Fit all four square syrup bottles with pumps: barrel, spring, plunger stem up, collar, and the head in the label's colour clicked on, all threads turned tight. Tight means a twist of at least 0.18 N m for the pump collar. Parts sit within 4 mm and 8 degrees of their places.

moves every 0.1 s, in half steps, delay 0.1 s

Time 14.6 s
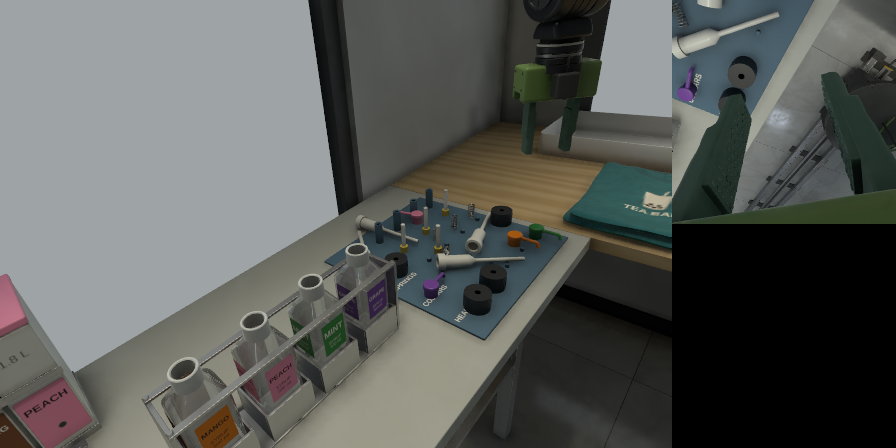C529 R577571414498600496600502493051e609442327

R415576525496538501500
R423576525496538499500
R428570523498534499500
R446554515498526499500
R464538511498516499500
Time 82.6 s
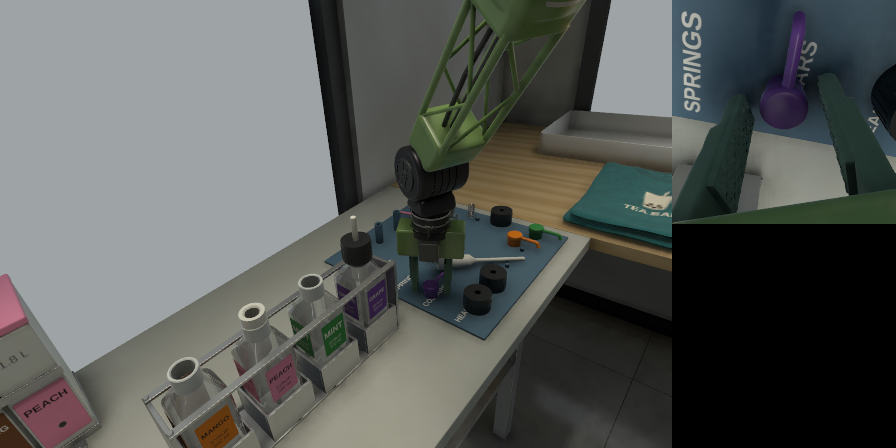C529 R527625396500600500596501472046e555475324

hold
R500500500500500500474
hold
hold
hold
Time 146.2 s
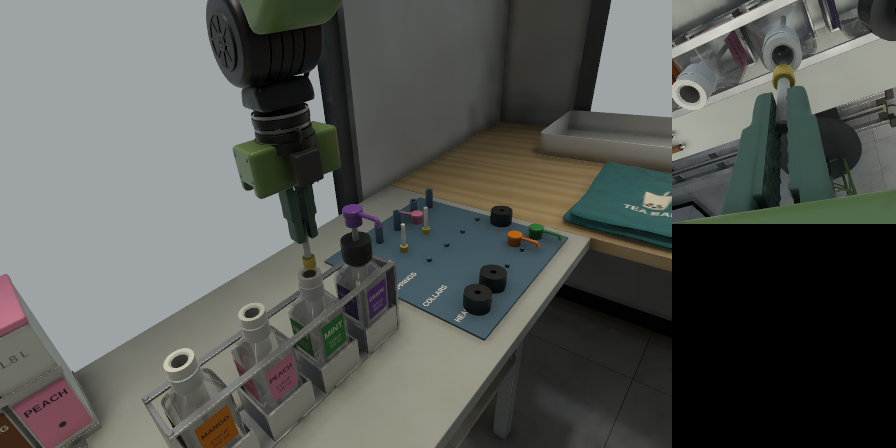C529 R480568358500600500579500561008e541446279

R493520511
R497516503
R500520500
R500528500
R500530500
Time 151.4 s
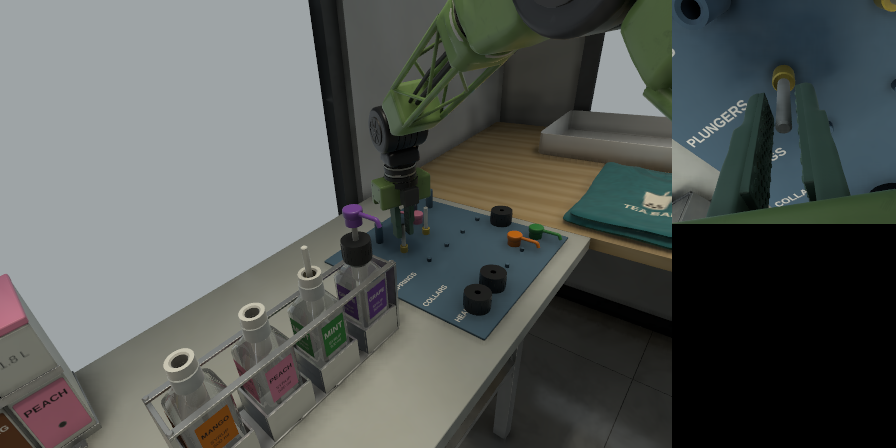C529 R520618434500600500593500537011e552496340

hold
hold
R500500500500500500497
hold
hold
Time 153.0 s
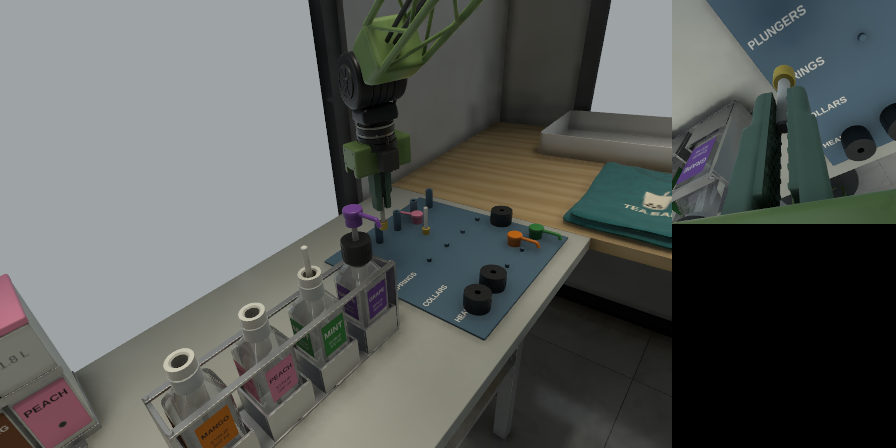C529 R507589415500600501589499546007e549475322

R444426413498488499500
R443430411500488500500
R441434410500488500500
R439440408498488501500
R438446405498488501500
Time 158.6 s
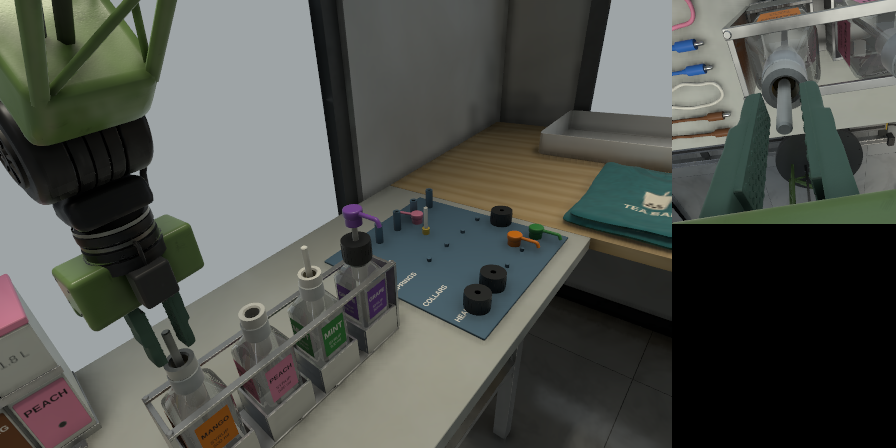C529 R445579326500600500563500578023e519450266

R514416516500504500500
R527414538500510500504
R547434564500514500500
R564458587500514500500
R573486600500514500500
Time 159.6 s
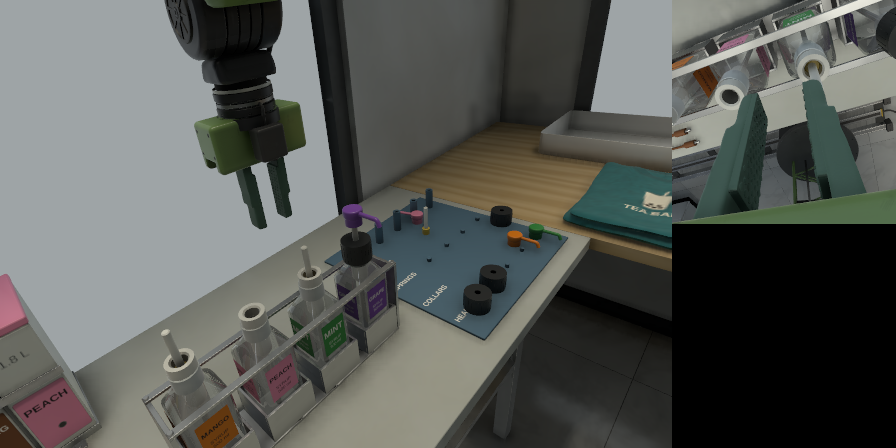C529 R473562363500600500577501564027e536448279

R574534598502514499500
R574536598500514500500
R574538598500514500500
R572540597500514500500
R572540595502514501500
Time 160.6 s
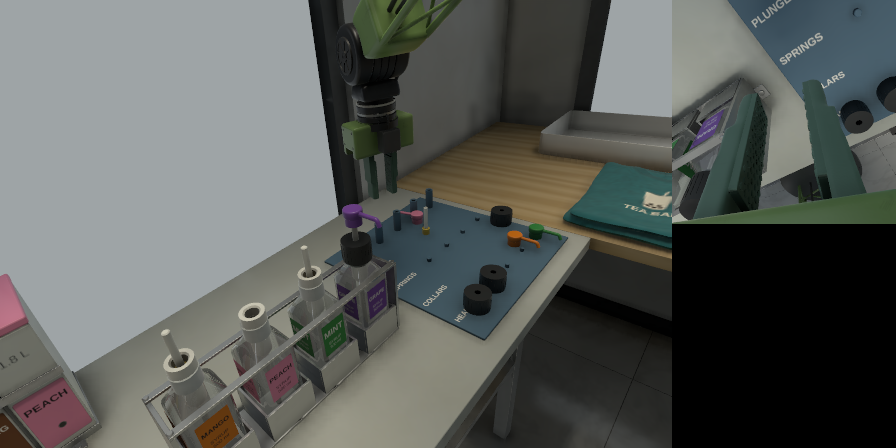C529 R511583415500600499591500542027e550470316

R570548595500512500500
R570550595500514500500
R569548590502514501500
R561546582502512499500
R547536564501510498500
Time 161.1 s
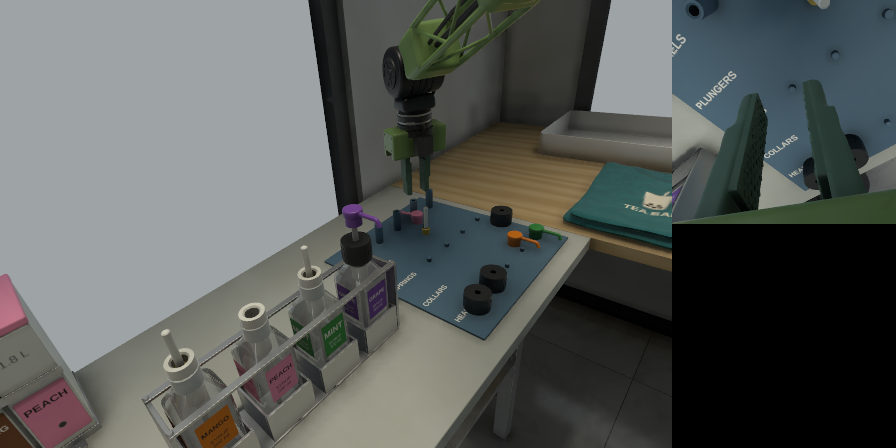C529 R530595440500600500595500530027e559488335

R532524544500506500500
R517512521
hold
R500500500
hold
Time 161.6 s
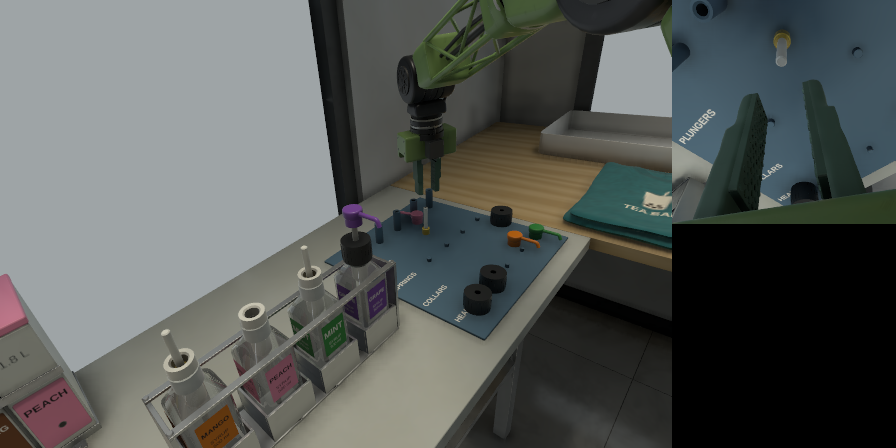C529 R535600448500600500596500527027e563497343

R499504502
R497524510
R496548515
R496564514
R498564506502502501500
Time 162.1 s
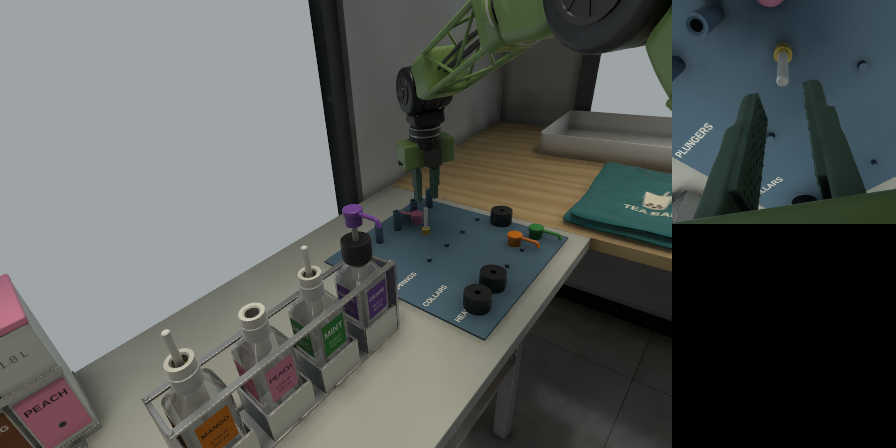C529 R535605450500600499596500527027e562501345

R500556500
R500544500
R500522500
hold
hold
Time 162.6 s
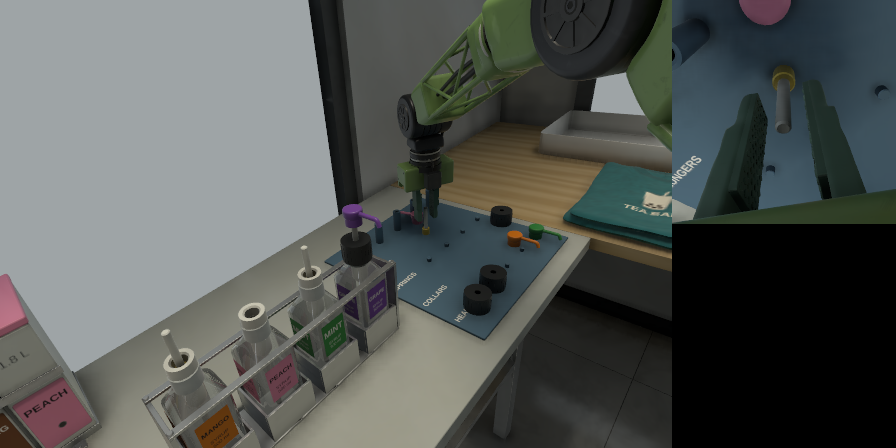C529 R535618450500600500597500526027e562507348

R500500500500500500480
hold
hold
hold
hold
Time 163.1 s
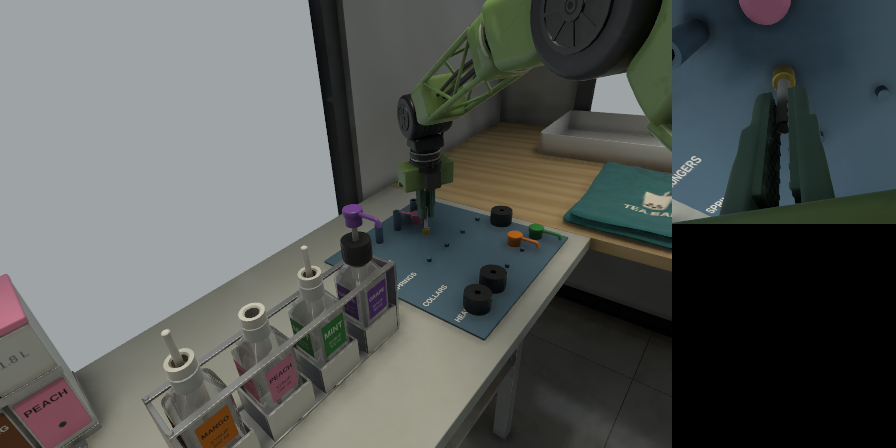C529 R535618450500600500597500526008e562507348

hold
R500500500500500500497
hold
hold
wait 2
R494476498500498500500
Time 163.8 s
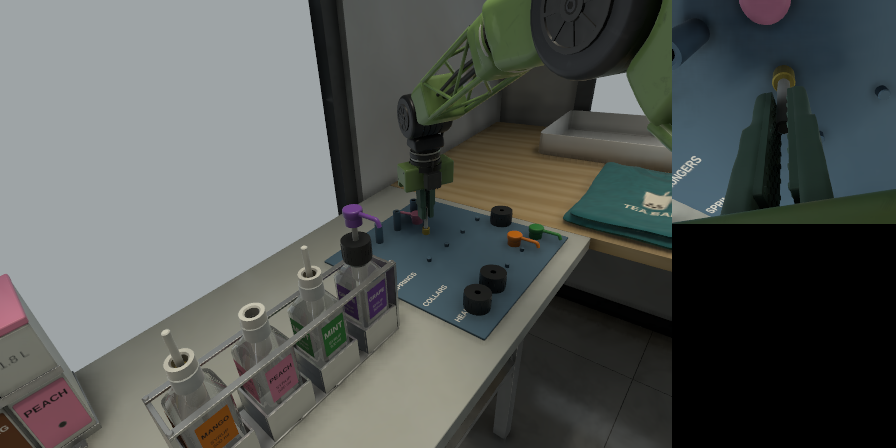C529 R535618450500600500597500526008e562507348

R483454494
R451442473500494500500
R424448449500490500500
R413450430500488500500
R418446419500486500500
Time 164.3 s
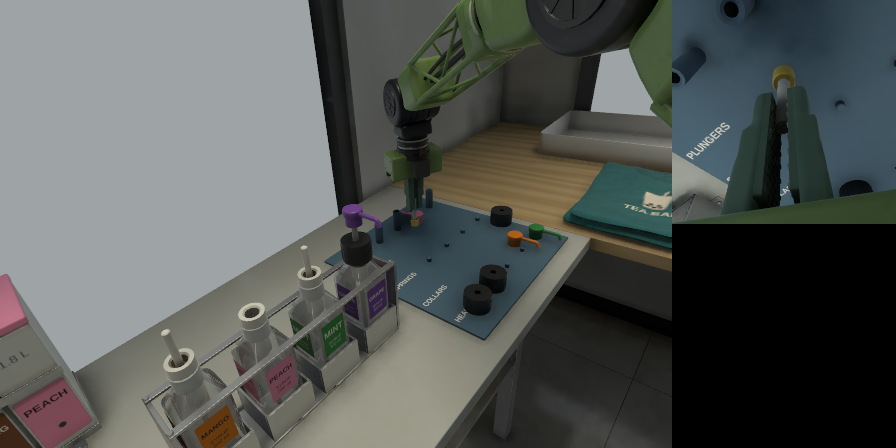C529 R525608445500600500595500530008e557499343

R421448413500486500500
R424448410500488500500
R429450407498488499500
R430452405498486499500
R430452403500486500500
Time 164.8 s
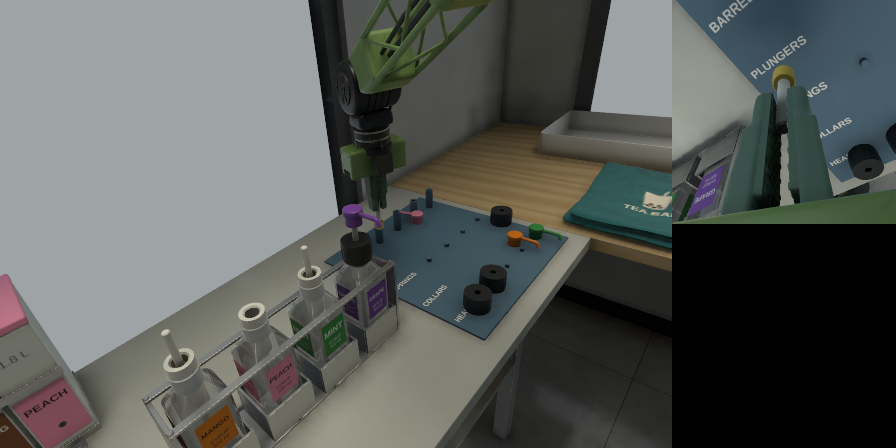C529 R505594422500600501591500541008e546481325

R433452402500488500500
R435454400498488499500
R437456401498486499500
R438456399498486501500
R439456395499488502500
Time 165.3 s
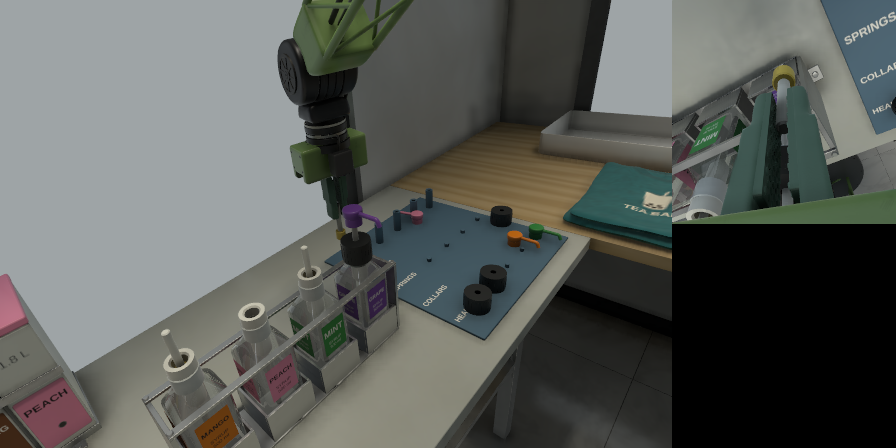C529 R487582395500600501585499552008e539465306

R441462394500488500500
R442464392498486499500
R446466391498486499500
R448470389500488500500
R457476389500488500500
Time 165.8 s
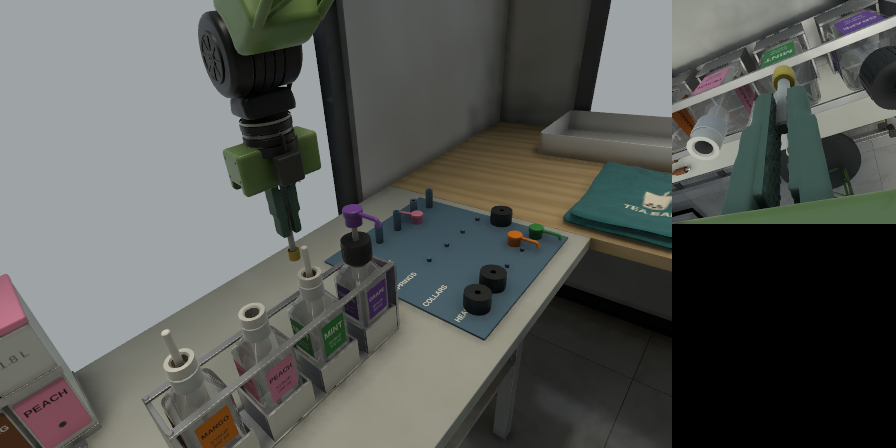C529 R472571367500600501578500563008e534453286

R463486397498488499500
R476496417498492501500
R487502441498494501500
R495504470
hold
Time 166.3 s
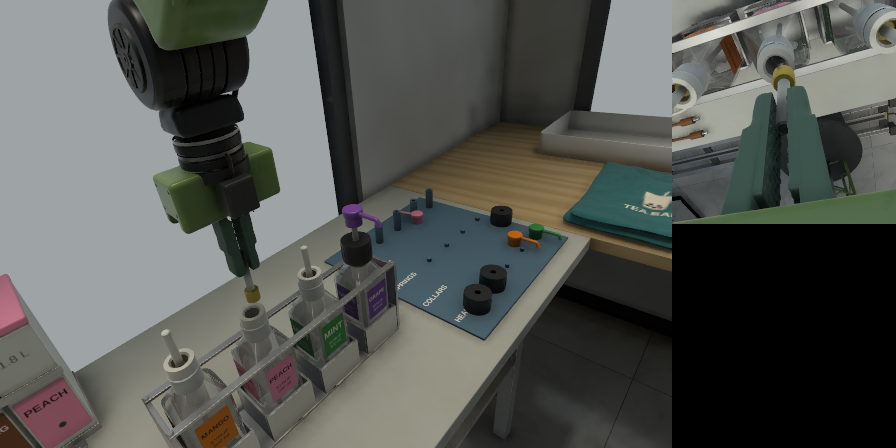C529 R464568343499600500572500569008e533445271

hold
hold
R494508507
R491516512
R493520511
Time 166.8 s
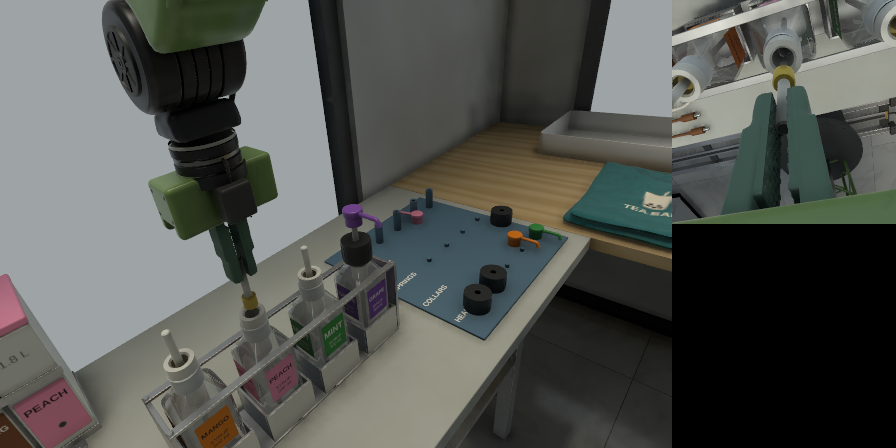C529 R463569342499600500572501569008e532445271

R499516502
R501520498
R500528500
R499532502502500499500
R500532500
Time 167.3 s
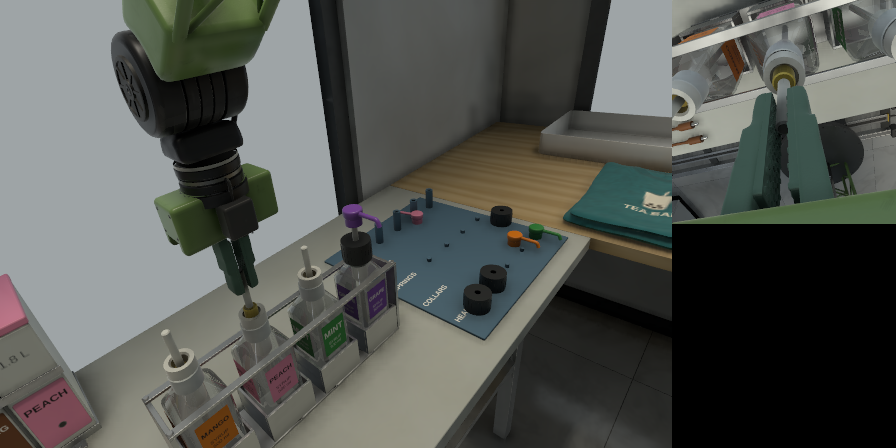C529 R462575343499600500572501569008e530448273

R499520498500500500500
R500506500
hold
hold
R500500500500500500514
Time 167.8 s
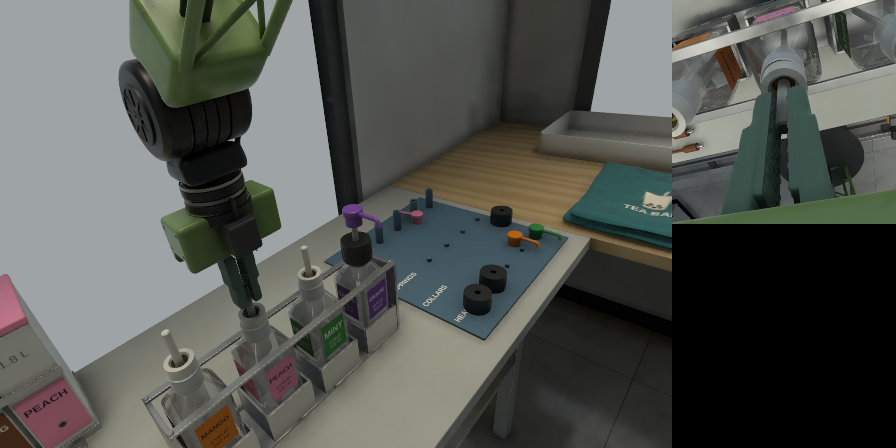C529 R462579343500600500572500569008e528449275

hold
hold
hold
hold
hold
R500474500
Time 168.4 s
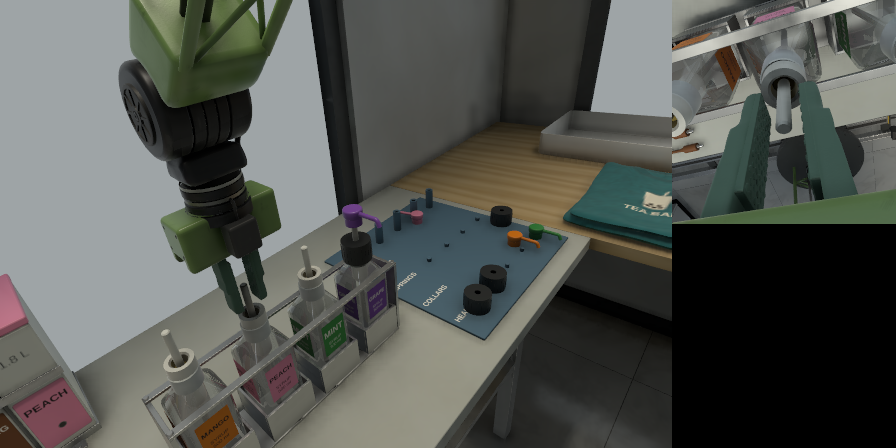C529 R462579343500600500572500569022e528449275

R501444502500498500500
R517414506500490500500
R535408517500480500540
R566422532500474500500
R592450545500472500500
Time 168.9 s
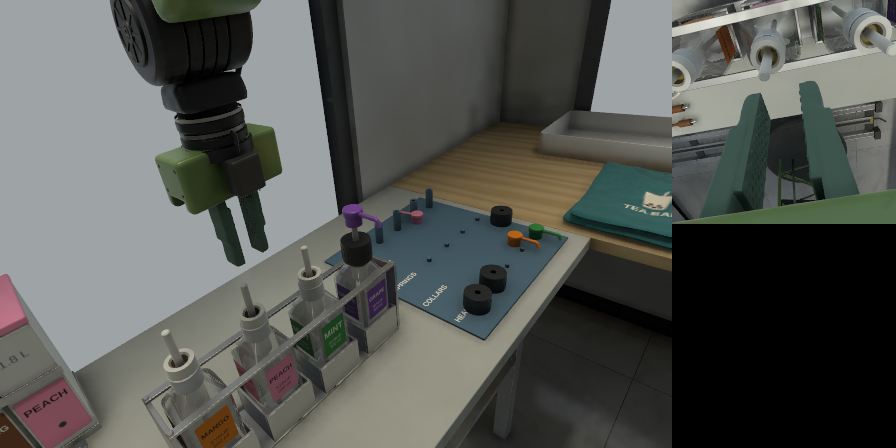C529 R467561345499600501565500576027e535444270

R606482555500472500500
R610504556500472500500
R608524555501472498500
R606534553501472498500
R605546550501472498500
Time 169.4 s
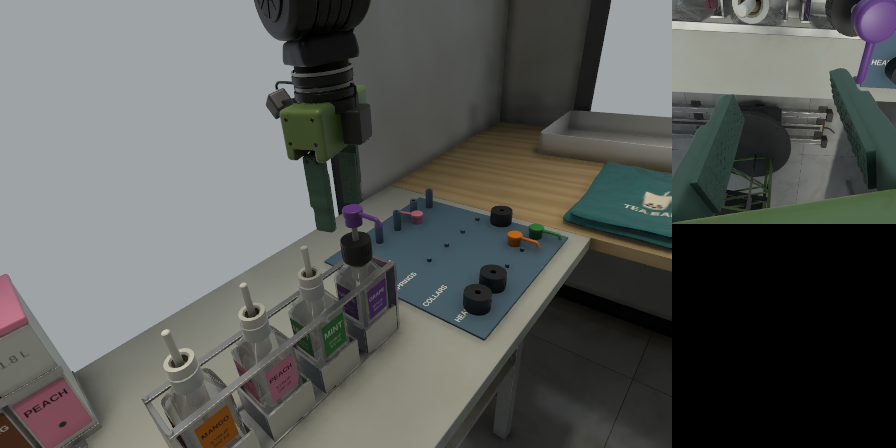C529 R492559358499600500545500589062e550440274

R603554550500472500500
R597562548500472500500
R593568547501472498500
R590574544501472498500
R586578543500472500500
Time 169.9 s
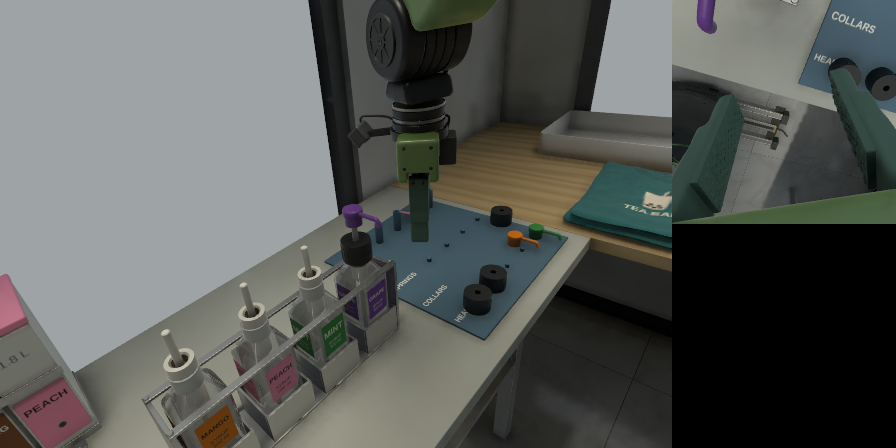C529 R521576373500600500517500598062e560443286

R582584542500472500500
R579588539501472498500
R571586535502474499500
R562584531502476501500
R546568522500480500500
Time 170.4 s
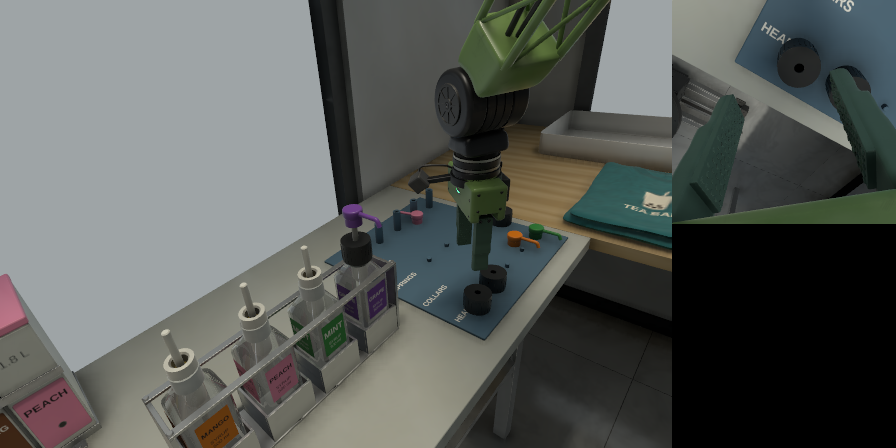C529 R542599383500600500492500600062e567453303

R529548514501486498500
R513522505
R505506503
hold
hold
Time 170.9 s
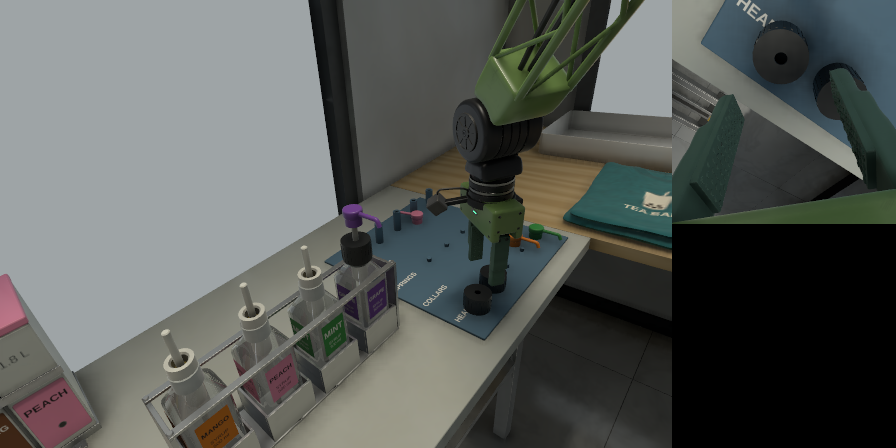C529 R548607386500600500484500599062e569458311

hold
hold
hold
R500498500
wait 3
R490524497
R482548497
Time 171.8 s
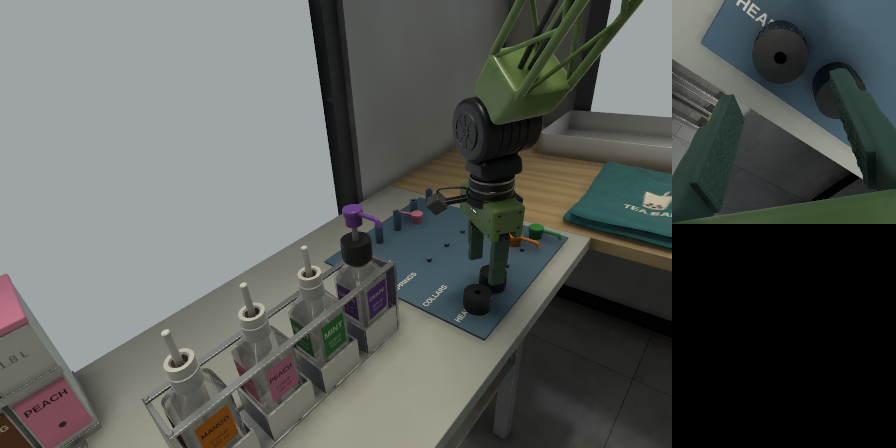C529 R548607386500600500484500599062e569458311

R484564498
R494560498
R498552499
R500542500
R500524500
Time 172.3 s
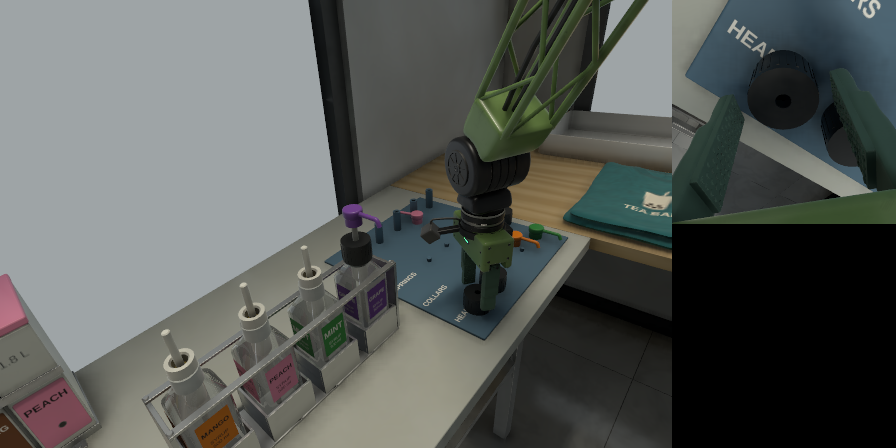C529 R545621386500600500484500599062e565466318

hold
hold
R500500500500500500478
hold
hold
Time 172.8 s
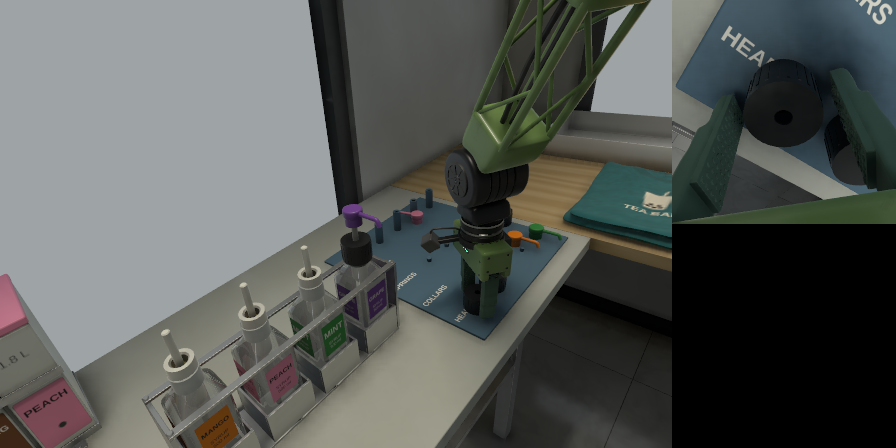C529 R545624386500600500484500599060e564468320

hold
hold
hold
R500498500500500500492
hold
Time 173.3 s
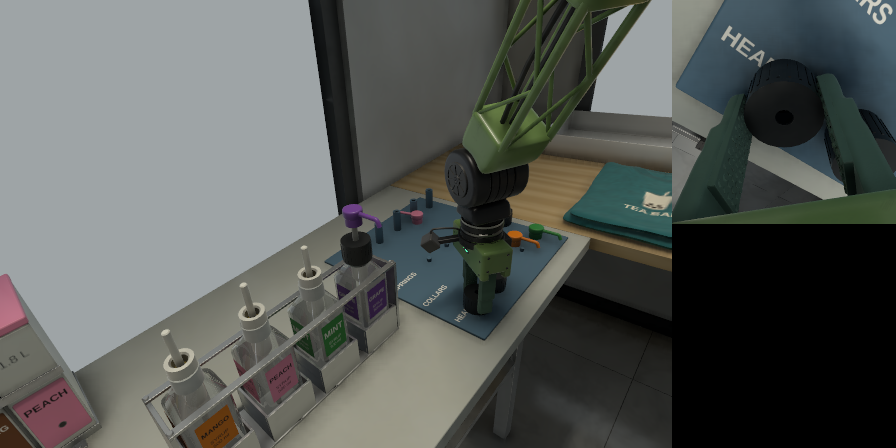C529 R545624386500600500484500599045e564468320

hold
hold
R499474496500496500500
R497446487500490500500
R485420463500472500500
R471416439500454500500
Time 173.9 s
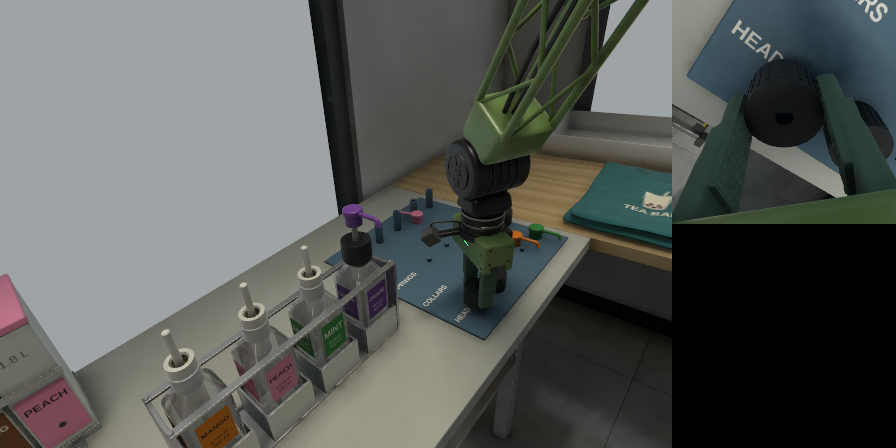C529 R545619384500600500481500598045e565464316

R453414426500444500500
R441418425498442499500
R429426425498442499500
R420430427499442502500
R415436430498440501500
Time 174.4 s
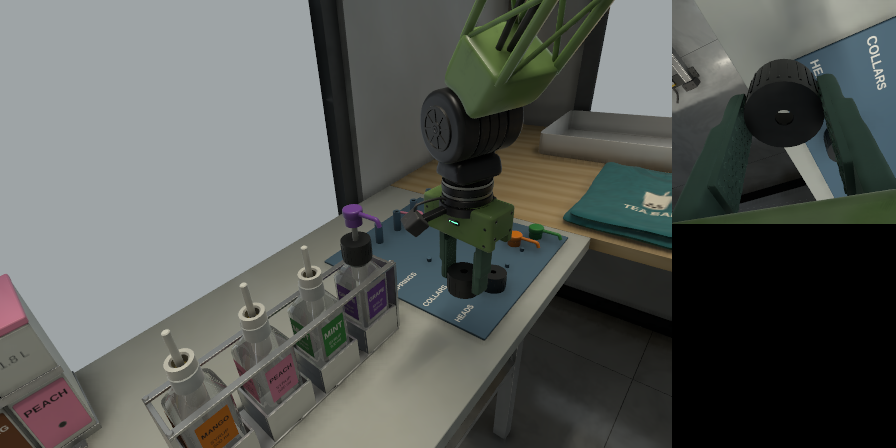C529 R532597366500600501437500578045e561448294

R410442435498440499500
R405444438500442500500
R401446437499442502500
R398450440499442502500
R395454444500442500500
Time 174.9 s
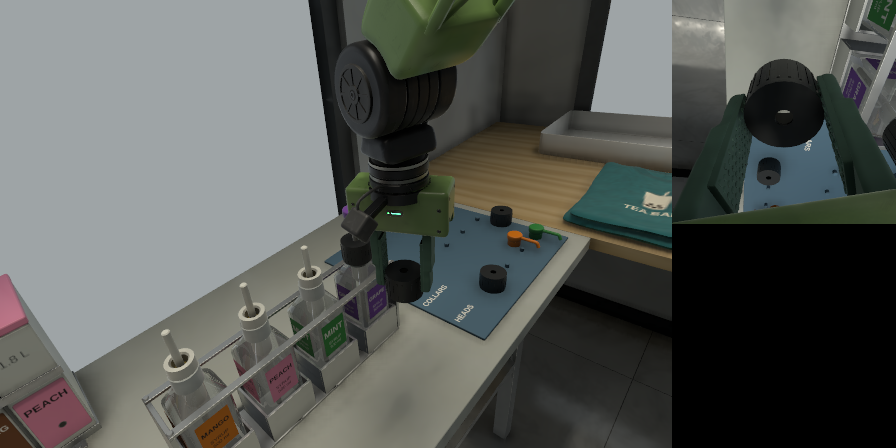C529 R507581348500600500406500533045e553440276

R392456447500442500500
R390460453498442501500
R387464458498442501500
R385468464500442500500
R385472472500444500500
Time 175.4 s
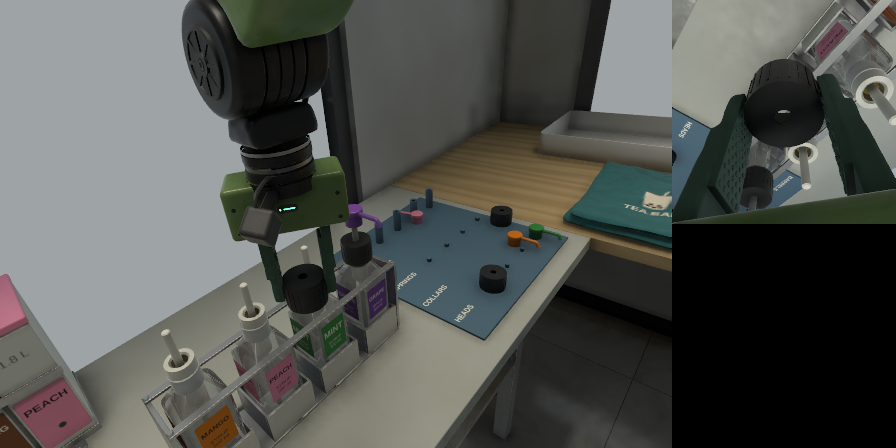C529 R479569335500600500402500479045e542439265

R392478484499448502500
R414486496499460502500
R441494505499472502500
R469498506499486502500
hold
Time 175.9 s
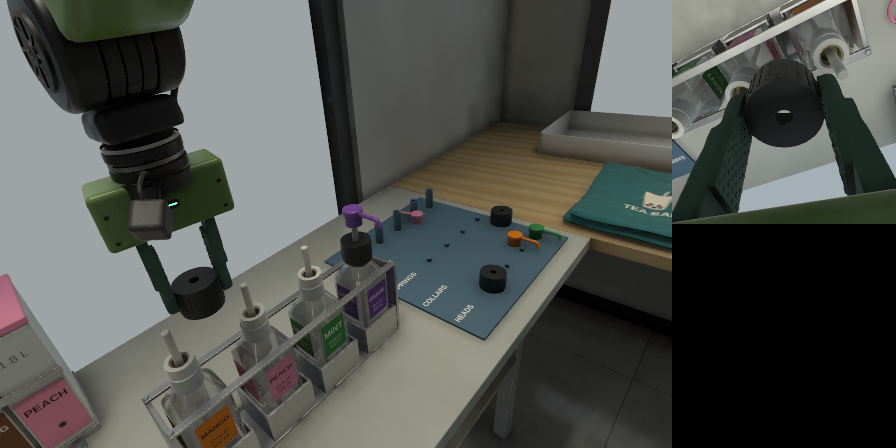C529 R454564331500600500419500441045e529444264

hold
hold
R479502484
R458506470
R458522470
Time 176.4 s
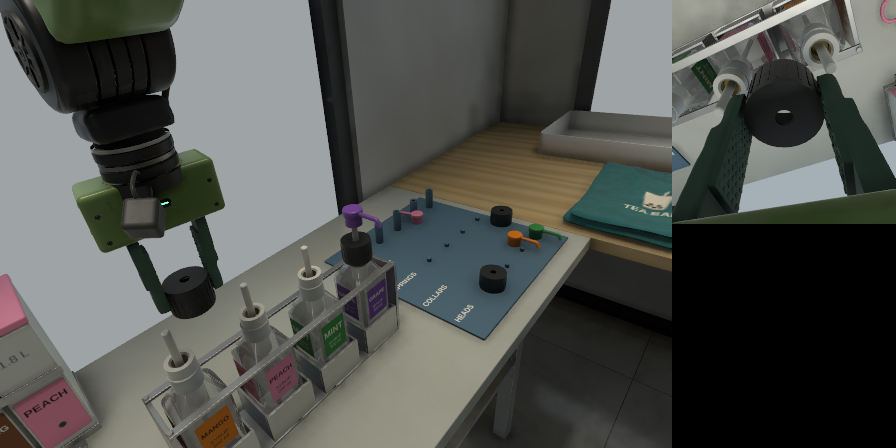C529 R451564330499600499420499440045e527444264

R476540481
R490548491
R497550497
R500548500
R502548501
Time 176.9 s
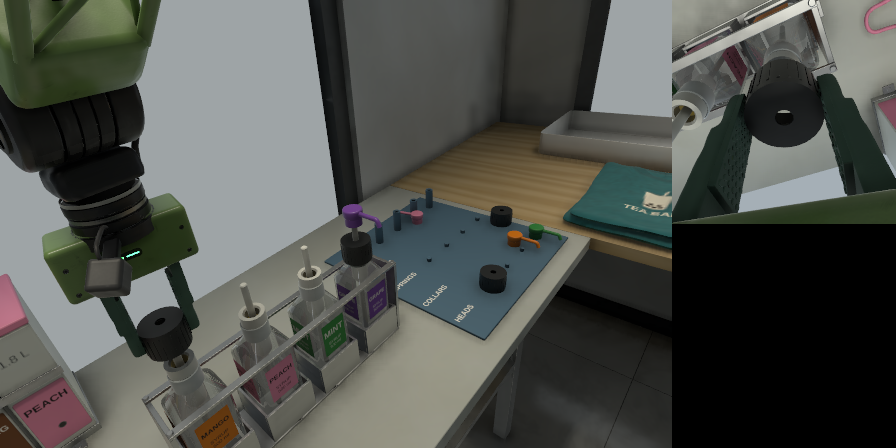C529 R445574326500600500420499440045e521448265

R502544501
R500542500
R500526500
hold
hold
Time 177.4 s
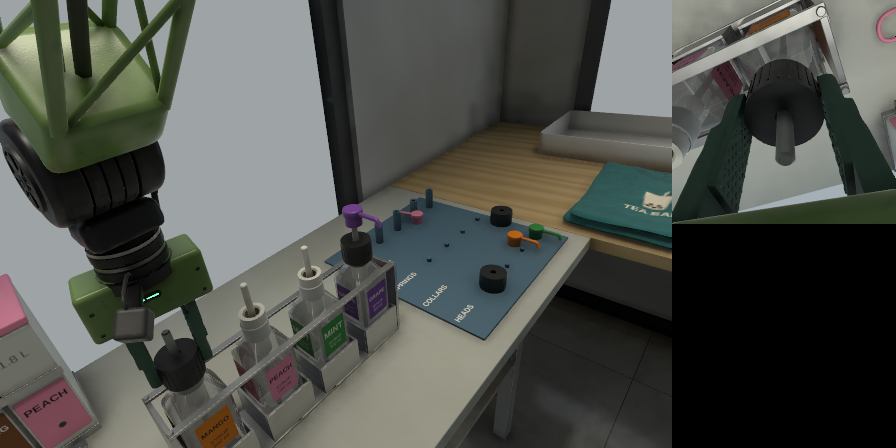C529 R445585326500600500420499440045e517452268

R500502500500534500500
R500502500500568500500
R500502500500582500500
R499502502500584500500
R502502501501584498500
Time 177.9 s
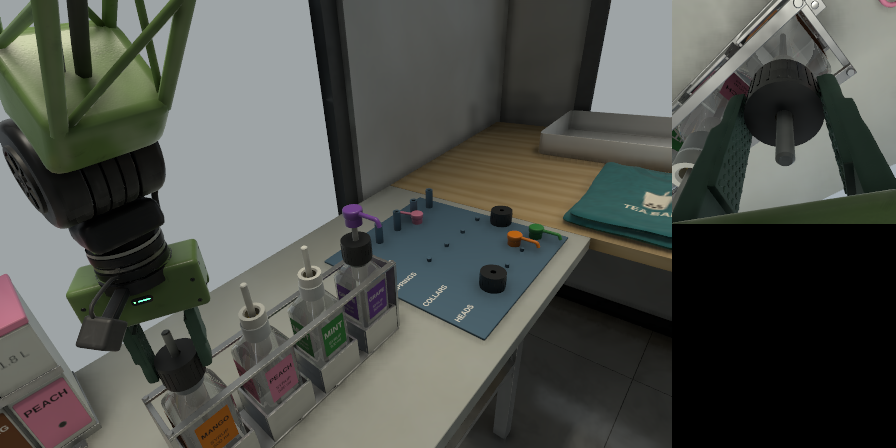C529 R445585326499600500403499475045e517452268

R502502501500582500500
R502502501500582500500
R502502501501582498500
R502502501500582500500
R502502501500584500500
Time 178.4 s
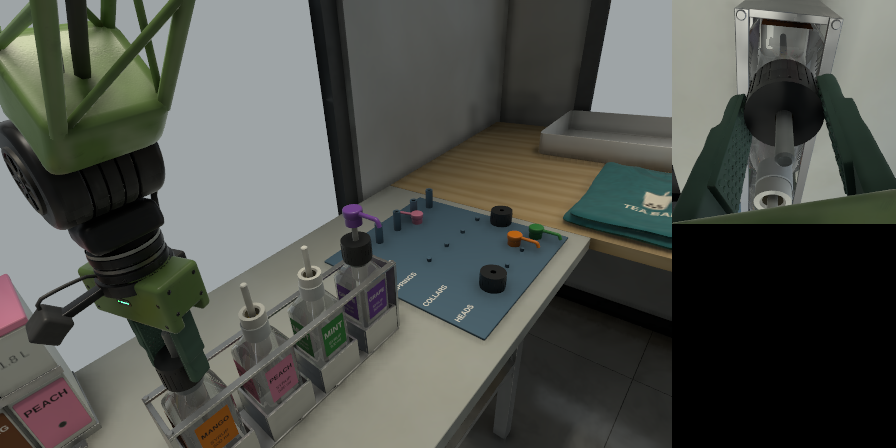C529 R445585326499600500412499548045e517452267

R502502501498584499500
R502502501498582499500
R502502501500582500500
R502502501498582499500
R502502501498584499500
